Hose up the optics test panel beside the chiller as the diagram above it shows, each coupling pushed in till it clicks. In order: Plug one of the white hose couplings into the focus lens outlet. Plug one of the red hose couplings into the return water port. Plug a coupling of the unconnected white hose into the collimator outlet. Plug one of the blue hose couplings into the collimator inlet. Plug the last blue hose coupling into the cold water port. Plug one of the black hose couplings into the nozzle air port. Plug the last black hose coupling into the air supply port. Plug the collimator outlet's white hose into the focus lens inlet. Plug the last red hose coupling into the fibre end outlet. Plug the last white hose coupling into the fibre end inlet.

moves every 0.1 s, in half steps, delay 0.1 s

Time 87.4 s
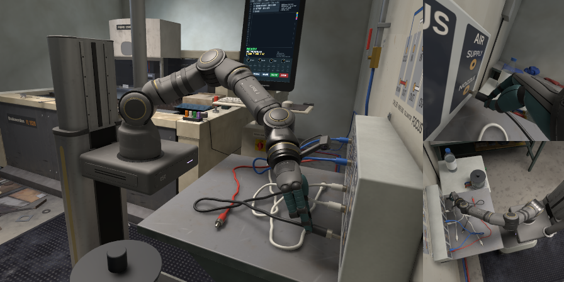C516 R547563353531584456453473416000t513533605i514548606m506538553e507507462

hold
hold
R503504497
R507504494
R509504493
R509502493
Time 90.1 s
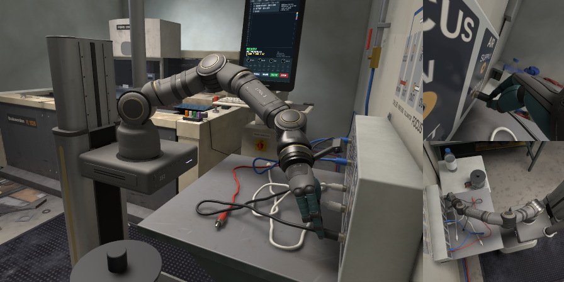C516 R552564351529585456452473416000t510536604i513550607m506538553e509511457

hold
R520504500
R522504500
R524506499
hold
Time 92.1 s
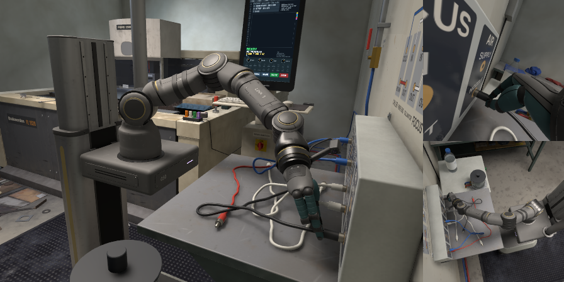C516 R551565351531584456454473416000t512534604i513548606m506538554e508510459

Rt500492500i499505499m499499504
Rt500492500m500500502
Rt500496500m500500502
Rt500499500
hold
Rm500500502
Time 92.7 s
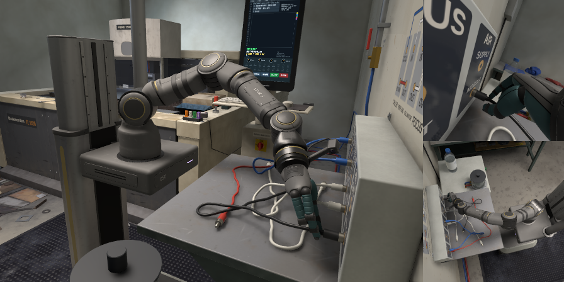C516 R550565351530584456454473416007t513525604i513553605m505537561e508510459

Ri500499500
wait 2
R488478508
R477456518499498497500
R467436542498488490500
R465436568495476481500
R471452583494460469500
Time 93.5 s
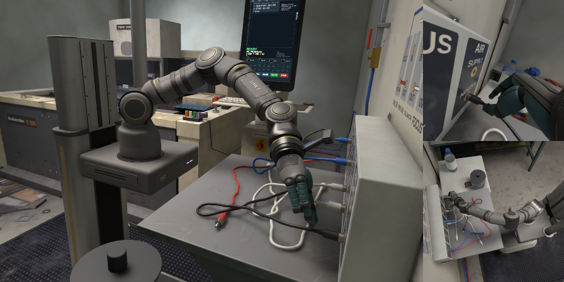C516 R547559354532584456454473415006t513526604i513552605m505537562e506505462

R477472590495448461500
R486492590500440459500
R491502587505434463500e435436514
R498510586509428473500e431432479
R503514586513426484500e426432455
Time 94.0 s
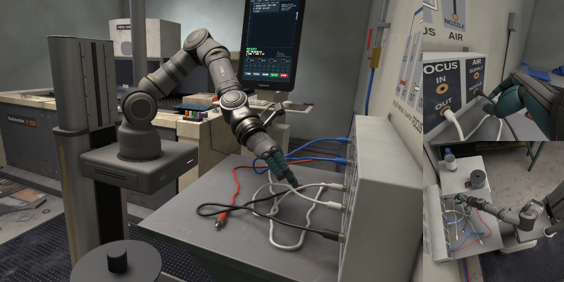C516 R544552372564571471480479404006t513526604i513552605m505537562e495491476

R508520588513424499500e426438444
R513522588510424513500e433450448
R516528585504426526500e451466462
R518532580498432534500
R520540571493440536500
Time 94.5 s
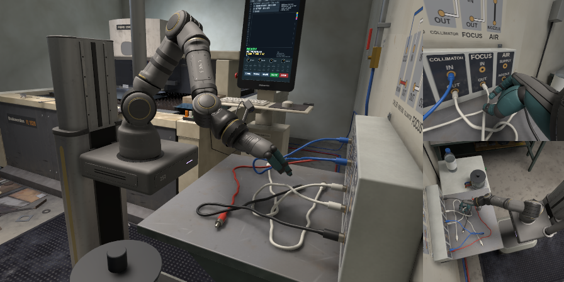C516 R546555391569571513530487406006t513526604i513552605m505537562e483481468

R521546563490450535500
R518554549492464525500
R515556537495476517500
R510542522
R505526509
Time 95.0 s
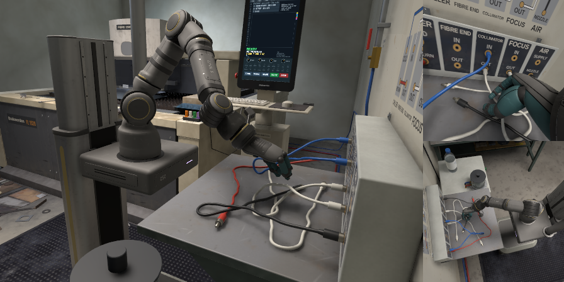C516 R548564404546585528562493422006t513526604i513552605m505537562e485482467

hold
hold
hold
R511508505498502499500
R521514513498504499500
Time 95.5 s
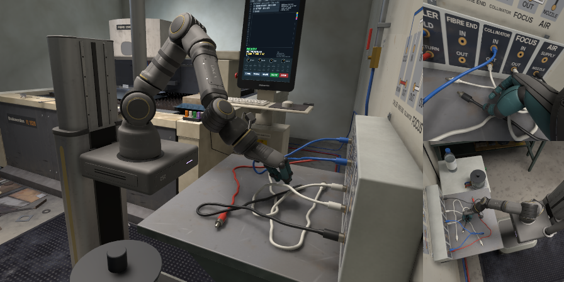C516 R549567406544585529564493423006t513526604i513552605m505537562e487483467

R531522520500508500500e511510524
R534528523500512500500
R533532520500512500500
R528534516
R521534511
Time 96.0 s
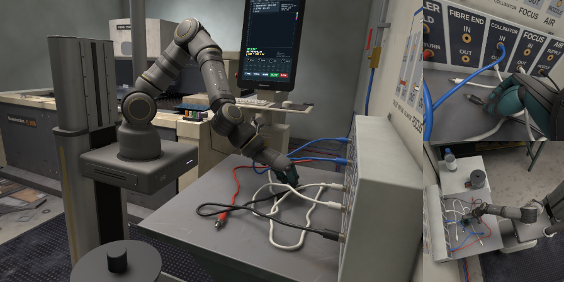C516 R555572410545585525559493419006t513526604i513552605m505537562e490486471

R515530506500502500500
R509524504
R506518502
hold
hold
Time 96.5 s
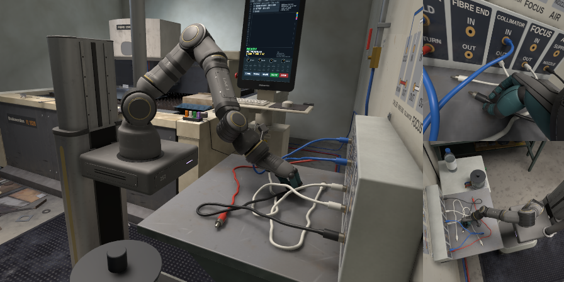C516 R557576411546585525558493419005t514527604i513552605m505537562e494490473

Rt498499501
Rt498500501i500499501
Rt498502501i500497501
Rt498503500i501495500
Rt498504500i501493500
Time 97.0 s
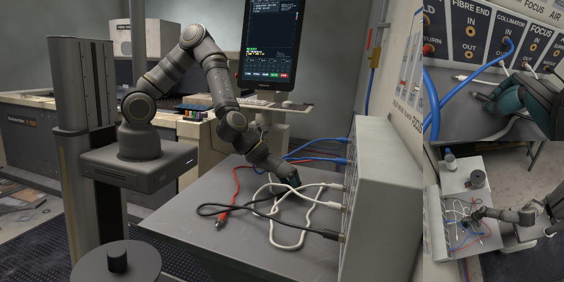C516 R557576411546585525558493419002t515529605i513551606m505537562e494490473

Rt498504500i501493500
Rt498501500i500497499
Rt498508498i501489497m500500499
Rt499514495i503484494m500500497
Rt499516495i503483494
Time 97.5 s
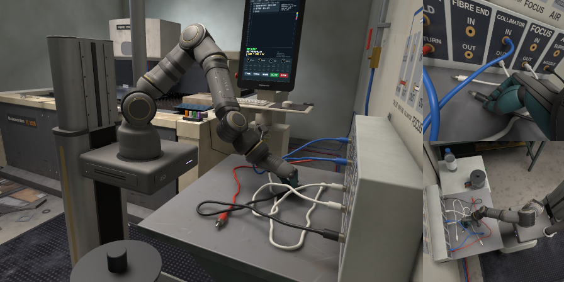C516 R558576411546585525558493419000t515530605i513546606m505537562e494490473

Rm500500497
Rm500500497
hold
hold
R493500495t499516494m500500497
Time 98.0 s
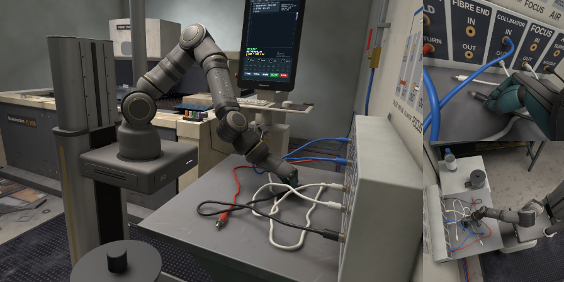C516 R558576411546585525558493419000t516531605i514546606m505537557e494490473

R484492487
R471486477
R459482469t498512496i501487495m500500498
R457484469t498509498i501491497m500501499e478478486
R460488472e481482488
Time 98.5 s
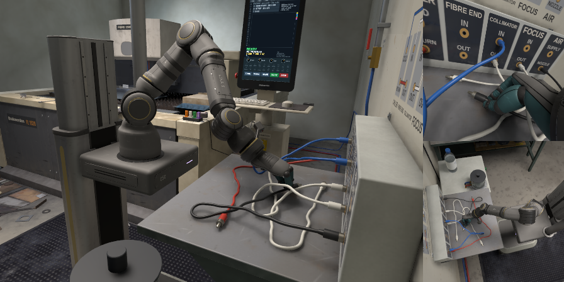C516 R553573408546586525558493419000t515530605i514545606m505537554e492488471

R473492482m500500501
Rt499511497i501491497
hold
R499504497
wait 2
R490484493500502500500
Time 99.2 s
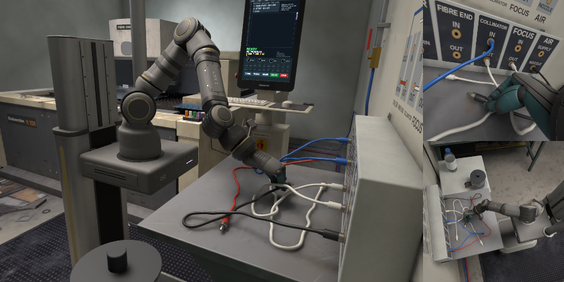C516 R549572405546586525558493419000t514529606i514545606m505537555e490486469

R477462488498508499500
R457438478497520497500
R442424469495534496500e387438504
R432422456493548495500
R429428448493556495500t500513496i502490497
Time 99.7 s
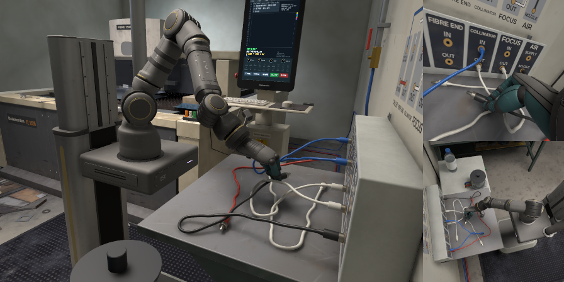C516 R543563402549585519550491414000t514529606i514545606m505537555e480479469

R435444438493562495500t500514496i502489496
R447454430493566495500t500515495i502487495m500501499
R465466418489568495500t500516494i502485494
R483474408486570496500t501517494i503484494
R501490396486570498500i503483493m500500499
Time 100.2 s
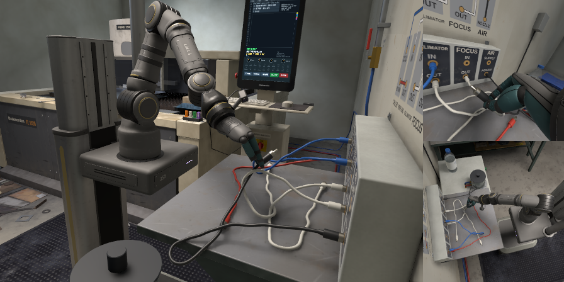C516 R531550388554584492510485402000t513531605i513546606m505538554e469475475

R519506389487568499500
R536518385489562500500
R550528389491554501500
R558528401493542501500
R559526418494530499500e558556429
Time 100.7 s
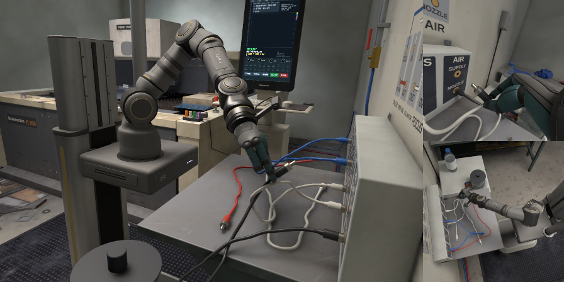C516 R534549366544581462465477409000t514531605i515545606m505538553e493489474

R554520438496518500500e537542440
R545512456
R531506474
hold
Rt500513496i501487495
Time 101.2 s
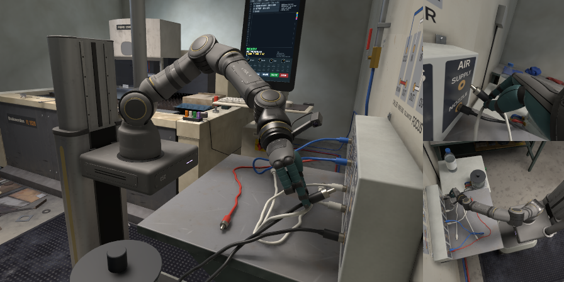C516 R545553353538580454453474416000t514531605i515545606m505538553e502498462

Rt499509497i500491497
Rm500500501
hold
Rm500500502
hold
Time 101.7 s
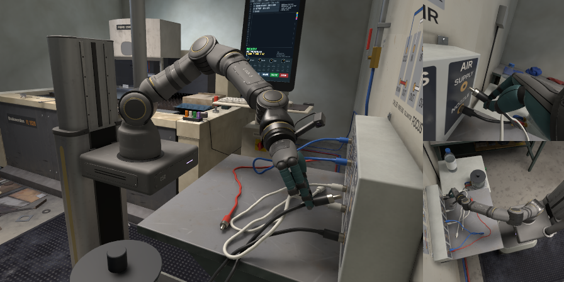C516 R545553352538580454453474416000t513530605i514546606m505538554e502498461

R502506494
R508510486
R511512479
R512510481
R512506488
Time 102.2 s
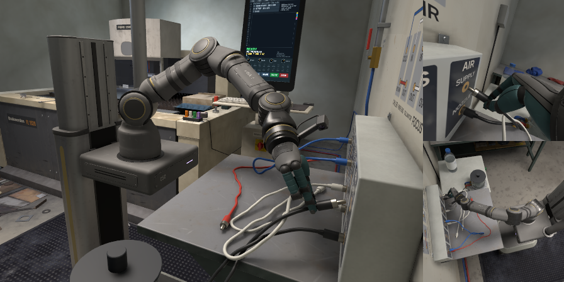C516 R547554350538580454453474416000t513530605i514546606m505538555e502500460

R512504492
R509502495
R505500498
R502496501
R500494504t501511497i502489496
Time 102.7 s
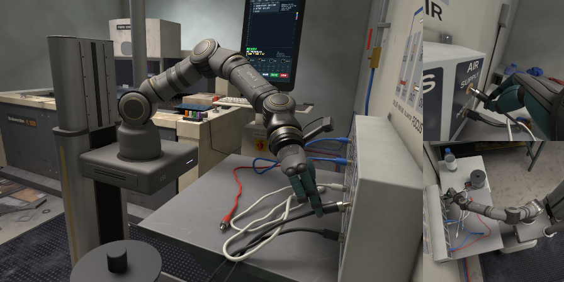C516 R548554349538580454453474416000t512530605i514546606m505538555e503501458

R502490505t501513496i502487495m500500499
R503488508t501514496i502486495
R503484508t502515495i503484494m500500498
R505484509t502516495i503483494
R506486507t502516494i503482493
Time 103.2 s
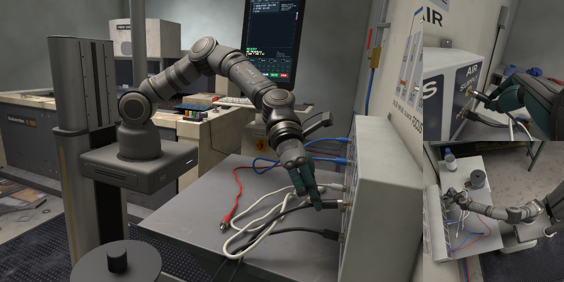C516 R548551350538580454453474416000t512532605i514546606m505538554e502499459

hold
hold
R506500501
hold
hold
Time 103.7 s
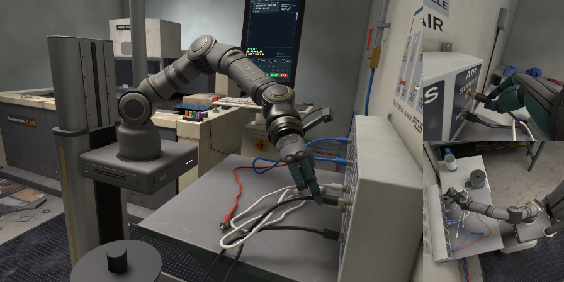C516 R548550351538580454453474416000t512532605i515546606m505538553e501498459

R511502500t503519493i502480492
R517502501t503522491i503477489
R526502500
R531502498
R534504497
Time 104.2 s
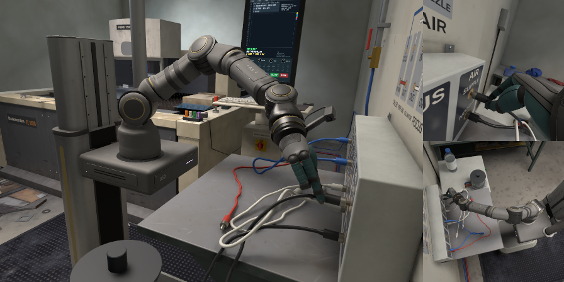C516 R549549351538580454452474416000t511532605i514545606m505538553e502499459

R536502498
R536504498
R534504497
hold
hold
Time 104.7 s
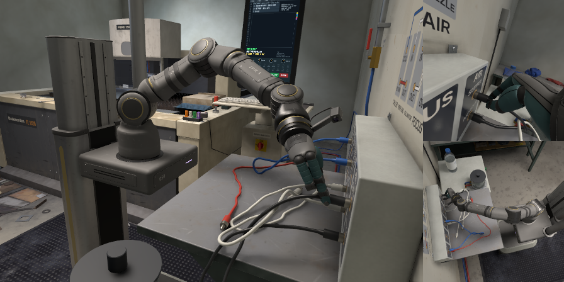C516 R551549351536581453451474417000t509534604i513547606m505538553e503500457

hold
R514502502
R499502502
R495502502
R493502501
Rt504513495i503483493m500499502
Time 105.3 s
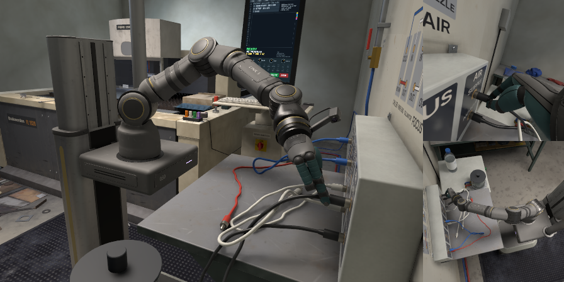C516 R551550351538580454452474416000t510535604i513547606m505538553e502500458

R495500502t503501499i501496498m500500505
Rt502493500i499505499m500499508
Rt501492500i498506499m500500507
Rt501493500i498506499
hold
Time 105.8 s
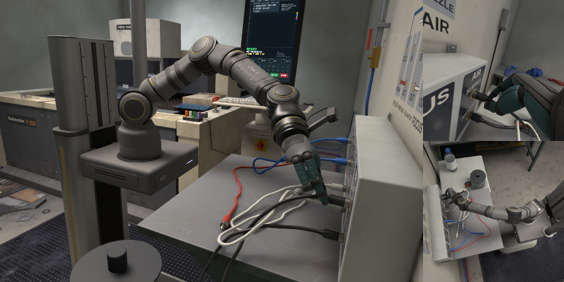C516 R550549351538580454453474416001t512529604i514550605m505537560e502499459

Rt500499500i499501500m500500501
hold
hold
R489482506
R477460518501498498500
R474446545502486496500
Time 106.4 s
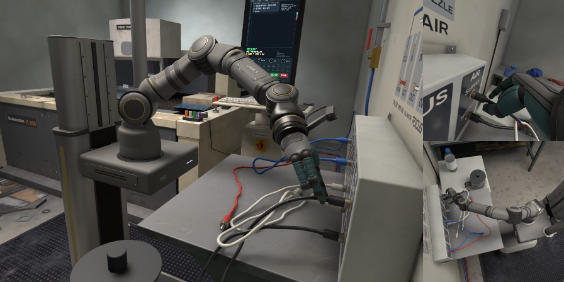C516 R550548352538580454453474416006t513526604i513553605m505537562e502499459

R478450571502470494500
R494476591505450493500
R507500596506436492500
R516522594508426492500
R524534591508424492500
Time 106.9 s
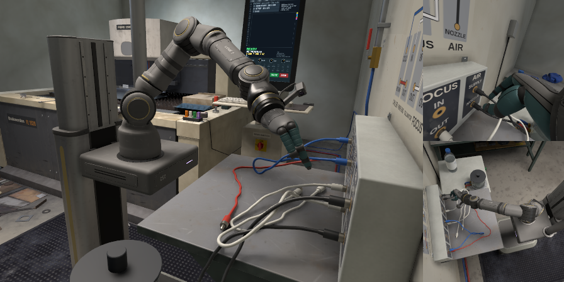C516 R548541367552579468477477405006t513526604i513553605m505537562e490486468

R529540586509422493500e435460468
R534544584509422493500e448470454
R537548581511422494500e469484450
R541554583511422494500
R545560582512424497500
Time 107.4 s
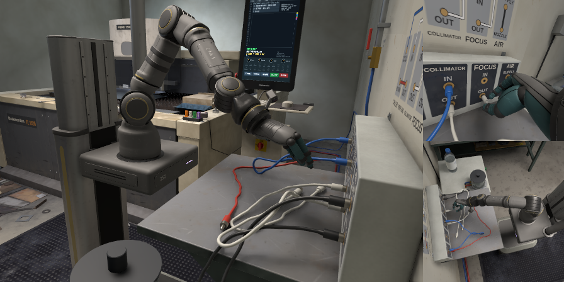C516 R554549386563577505529483406006t513526604i513553605m505537562e480479464

R548568581514426497500
R549574573513434499500
R548578562511444500500
R544574545507460499500
R535564530504476500500
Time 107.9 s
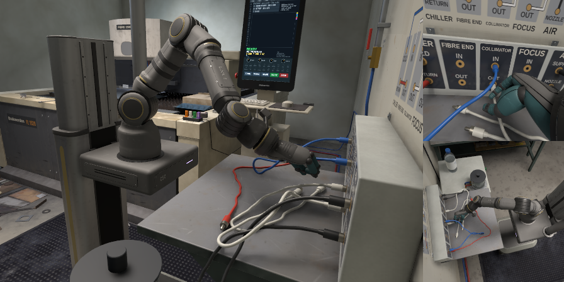C516 R564562403554575540569489428006t513526604i513553605m505537562e488485457

R524544515
hold
hold
hold
R513514510500500500500
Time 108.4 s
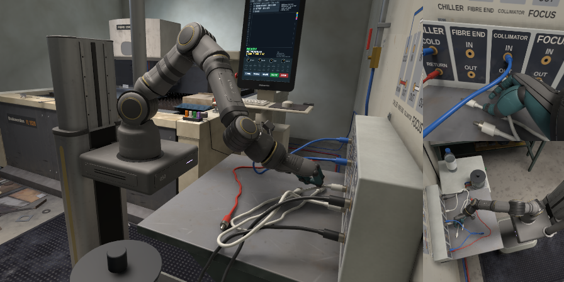C516 R567568405551574544573489433006t513526604i513553605m505537562e494491454

R523520516
R531532524
R534540528e521520513
R532546527m499500500
R526544515
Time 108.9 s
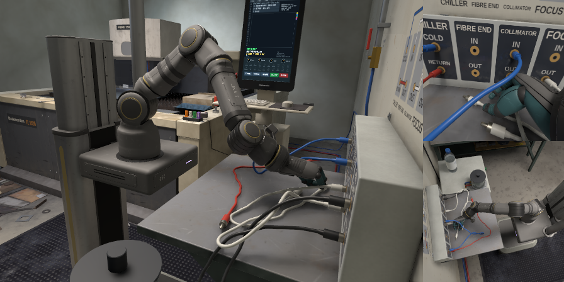C516 R571572409551574544573489433006t513526604i513553605m505537562e496493455

R512530507
R506520502
R504516502t499500500
Rt498504500i500495500
hold
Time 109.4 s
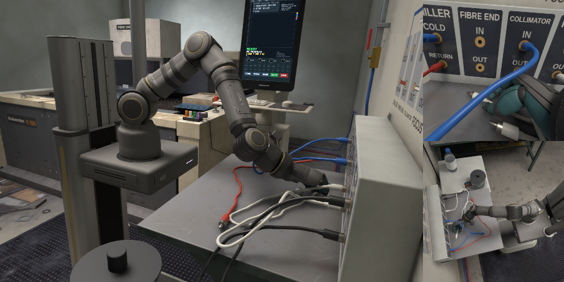C516 R573576410551574544573489433004t516527604i513552605m505537562e499496456

Ri501495500
Rt497503500i501495500
Rt497503500i501495500
Rt497504500i501494499
Rt497505500i501494499
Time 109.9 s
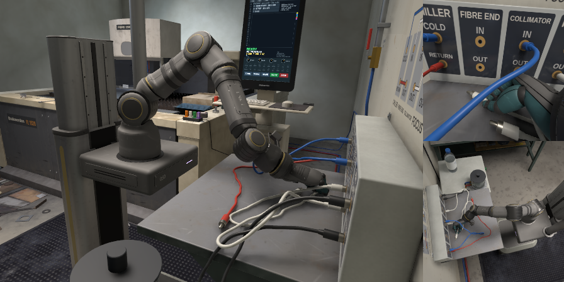C516 R573576410551574544574489433000t516530605i514546606m505537562e499496456

Rt496502499i500497499
Rt497507497i501491497m501500499
Rt498512496i502486495m501500497
Rt498516494i503483493
Rt497510497i501489496m500500497
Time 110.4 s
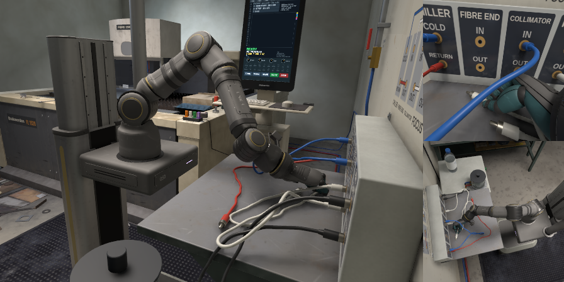C516 R573576410551574544573489433000t516530605i514545606m505537561e499496456

Rm500500497
Ri502490497
hold
hold
hold
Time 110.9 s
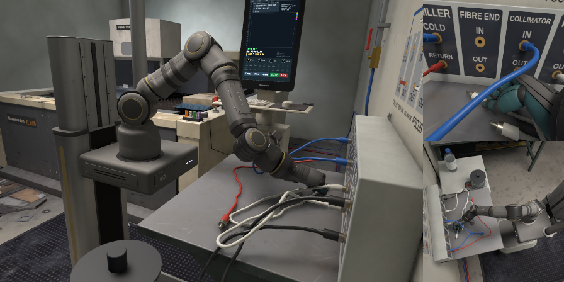C516 R573576410551574544573489433000t516530605i514544606m506537557e499496456

R493504497
R482494492
R466486483
R450478474
R438474467t497512496i501489496m500500499
